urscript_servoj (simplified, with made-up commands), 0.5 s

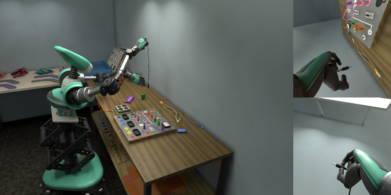R joints 133 43 -84 87 30 -25 81, 687 -89 1361, 83 47 -30, 34 0 94, 1, tips 19 35 106, 19 56 108, 7 45 63, -10 43 56, -22 42 51. L joints 93 13 -64 90 41 -55 -35, 656 -123 1025, 88 1 -48, -1 100 0, 21, tips 17 -21 106, 17 -71 108, 6 -44 74, -10 -40 66, -21 -39 59. Torso joints 149. Base. Camera -55 -1672 1667, 39 82 -41, 90 -43 0
right: servoj([2.3146, 0.7495, -1.4669, 1.5149, 0.5160, -0.4370, 1.4098])
right: rq_move(253)
right: set_thumb([0.019, 0.035, 0.106])
right: set_index([0.019, 0.056, 0.108])
right: set_middle([0.007, 0.045, 0.063])
right: set_ring([-0.010, 0.043, 0.056])
right: set_little([-0.022, 0.042, 0.051])
left: servoj([1.6197, 0.2198, -1.1095, 1.5665, 0.7154, -0.9644, -0.6179])
left: rq_move(199)
left: set_thumb([0.017, -0.021, 0.106])
left: set_index([0.017, -0.071, 0.108])
left: set_middle([0.006, -0.044, 0.074])
left: set_ring([-0.010, -0.040, 0.066])
left: set_little([-0.021, -0.039, 0.059])
set_torso([0.149])
set_base([0.000, 0.000, 0.0000])

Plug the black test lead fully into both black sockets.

right: rq_move(255)
right: set_thumb([0.019, 0.043, 0.102])
right: set_index([0.021, 0.048, 0.103])
right: set_ring([-0.010, 0.044, 0.055])
right: set_little([-0.021, 0.042, 0.051])
left: servoj([1.6265, 0.1305, -1.1314, 1.3649, 0.6798, -0.8237, -0.6925])
left: rq_move(217)
left: set_thumb([0.017, -0.025, 0.106])
left: set_index([0.017, -0.067, 0.108])
left: set_little([-0.021, -0.040, 0.059])
